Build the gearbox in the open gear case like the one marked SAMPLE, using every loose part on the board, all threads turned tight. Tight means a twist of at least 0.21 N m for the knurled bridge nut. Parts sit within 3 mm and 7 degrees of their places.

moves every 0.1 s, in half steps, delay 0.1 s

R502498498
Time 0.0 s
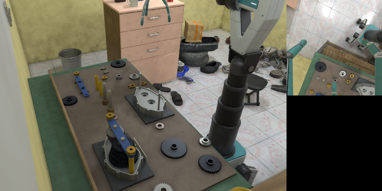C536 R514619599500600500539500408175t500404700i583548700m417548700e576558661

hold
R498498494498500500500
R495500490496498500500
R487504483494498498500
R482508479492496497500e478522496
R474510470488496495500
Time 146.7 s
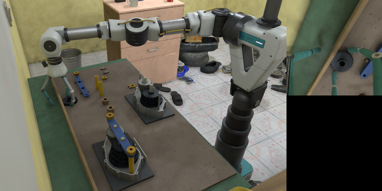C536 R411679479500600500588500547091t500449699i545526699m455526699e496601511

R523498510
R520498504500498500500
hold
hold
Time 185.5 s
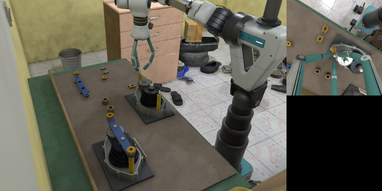C536 R500642497500600501548501412039t500473702i522513702m478513702e517576583

Rt500440496i554531496m446531496
Rt500460494i537521494m463521494
hold
hold
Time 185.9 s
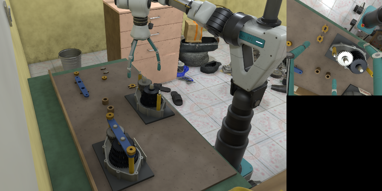C536 R500642497500600501548501412175t500405700i581547700m419547700e517576583

hold
R498508506t500503500i498499500m502499500
R493520515t500509500i493496500m507496500
R488538527t500511500i490494500m510494500
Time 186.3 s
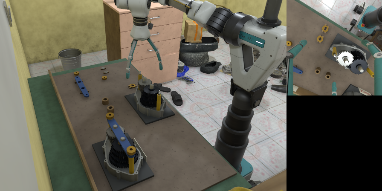C536 R499643498500600501548501412172t500408700i580546700m420546700e517577584

R483552537t500511499i491495499m509495499
R479566542t500511499i491495499m509495499
R478576546t500511500i491495500m509495500e527542540
R478582546t500513500i490494500m511494500e529538540
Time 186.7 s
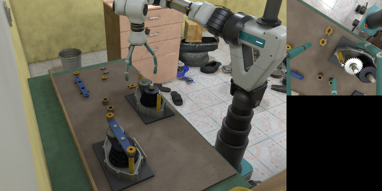C536 R496654505500600501548501412142t500423699i568539699m433539699e520584590

R479582544t500513500i490494500m511494500
R479578542t500512500i490494500m510494500
R481574541t500513500i490494500m510494500
R483562535t500513500i490494500m511494500
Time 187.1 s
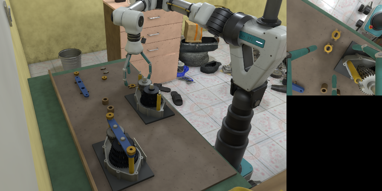C536 R491668513500600501548500412111t500440699i555532700m446531699e524589594

R488550527t500512500i490494500m510494500
R490536519t500512500i490494500m510494500
R495522512t500512492i490494500m510494500
R497512508t500512483i490494494m510494492
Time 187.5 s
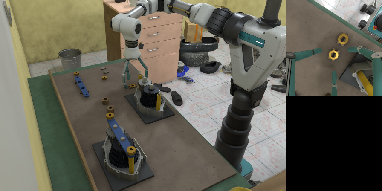C536 R489675517500600501548500412080t500457698i542524700m459524699e526592596

Rt500512472i490494484m510494481
Rt500512477i490494474m510494471
Rt500510486i490495475m509495477
Rt500503496i491495484m508496487
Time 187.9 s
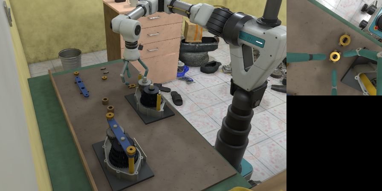C536 R489676517500600501548501412045t500473668i527515674m474515671e526592597

Rt500503499i497499494m503499496
Ri498499499m503498499
Rt500502499i498499499m502499499
Rt500504498i494496497m505497498
Rt500500501i499499500m500500501
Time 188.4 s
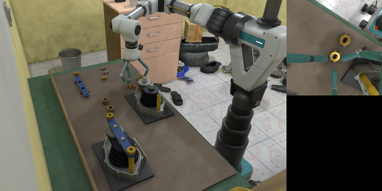C536 R489676517500600501548501412036t500476667i521513667m479512667e526592597

Rt500499501m499500501
hold
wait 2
R504512498
R506526498
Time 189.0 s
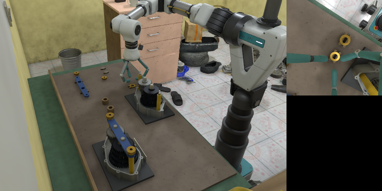C536 R489676517500600501548501412035t500476667i521512667m479512667e526592597

R506540498
R506544498
R506538500
R504526500
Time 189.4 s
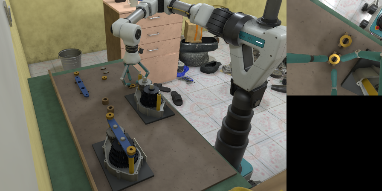C536 R489683517500600501548501412035t500476667i521512667m479512667e525593596

hold
R502504498
hold
hold
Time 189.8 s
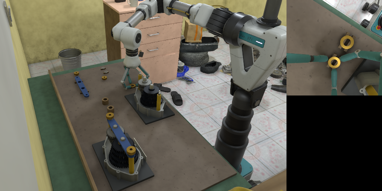C536 R489685517500600501548501412035t500476667i521512667m479512667e525593596

Rt500503500i498499500m502499500
R504498500t500505500i496498500m504498500
Rt500505500
Rt500505500i496498500m504498500
Rt500501500i499500500m501500500
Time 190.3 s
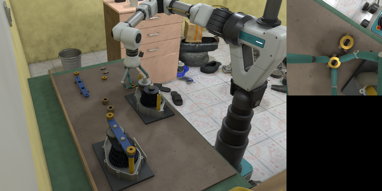C536 R490685517500600501548501412026t500482668i517510667m483510667e525594596

Rt500503498i496498498m505498498
R502496498
R502486498t500504498i495497498m505497498
R502468496t500504499i494497498m506497498
R509438489500498500500t500505498i493496497m507496497
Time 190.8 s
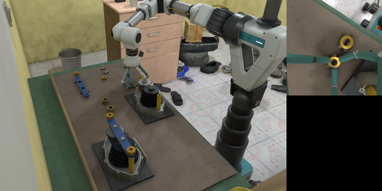C536 R489684517500600501548501412025t500483667i517510667m483510667e525593596

R514410477500494500500i492496496
R521388464500488500500t500506497i492495496m508495496
R526378454500484500500t500507496i491495495m509495495
R528374448500482500500
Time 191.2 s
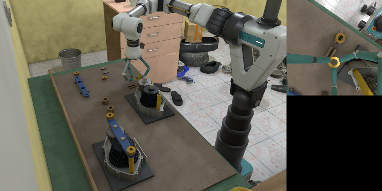C536 R492667512500600500552500415025t500483667i517510667m483509667e524590594

R530378446500480500500t500508495i489494494m511494494
R533396440500480500500
R537420433500480500500t500509495i488493493m513493493
R547450415500480500500
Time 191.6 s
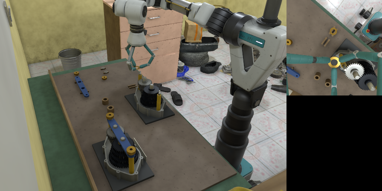C536 R497649502500600500562500421025t500483666i517510667m483510667e519583588

R556476396500480498500t500510495i487492493m514493493
R563494383500480498500t500511494i486491492m515492492
R563502381500482500500e450456400
R556506394500484500500t500512494i484490491m516491491e459462407
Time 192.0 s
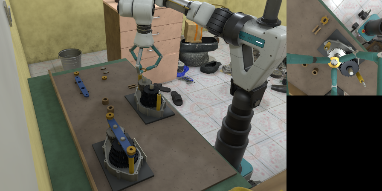C536 R506647484500600501571501429025t500483666i517510667m483510667e509575571

R549510412498486500500
R535518440t500513493i483490490m518490490
R521524465t500514492i482489489m518490489
R509520485m519490489
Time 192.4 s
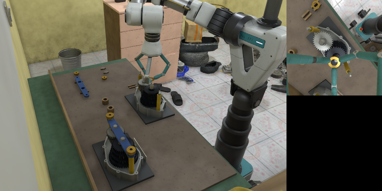C536 R513650472500600501575501434024t500483666i517510667m483510667e505571559

Rt500515491i481488488m520489488
hold
R504498500
hold
hold
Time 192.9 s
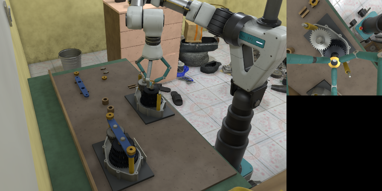C536 R513651471500600500575500434024t500483666i517510667m483510667e504572559

hold
hold
R502498500
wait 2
R504508500
R506518500
R506526500
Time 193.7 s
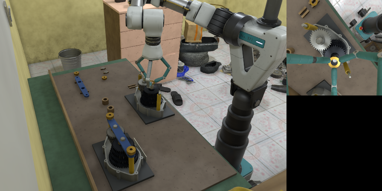C536 R513652472500600500575500434024t500483666i517510667m483510667e504572559

R504526500
R504524498
R504520498
R504514498
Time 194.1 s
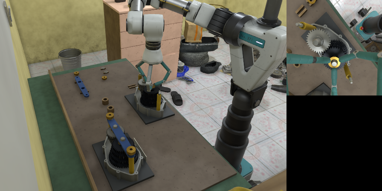C536 R513657472500600500575500434024t500483666i517510667m483510667e504574559

R502506500
hold
hold
hold
Rt500511494i485491491m516492491
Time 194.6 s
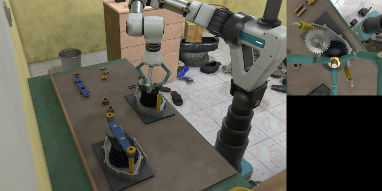C536 R513658472500600500575500434025t500483666i517510667m483510667e503574559

Rt500504498i495497498m506497498
Rt500499500i500500501m500500501
Rt500498500i501501500m499501500
Rt500498500i502501500m498501500
Rt500497500i503502500m497502500
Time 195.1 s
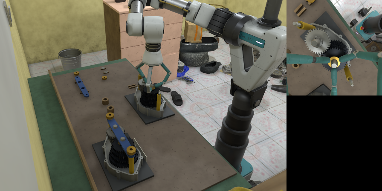C536 R513658472500600500575500434027t500481666i518511667m482510667e503574559

Rt500494501i504502500m496502500
hold
Rm498501500
hold
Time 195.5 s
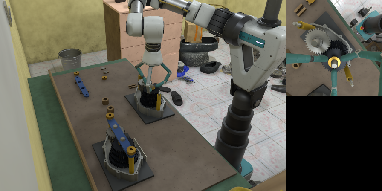C536 R513658472500600500575500434037t500475667i522513667m478512668e503574559

R504496498
R504486498
R502474498t500499501
R502458500
R502448500e509480509
R504452498
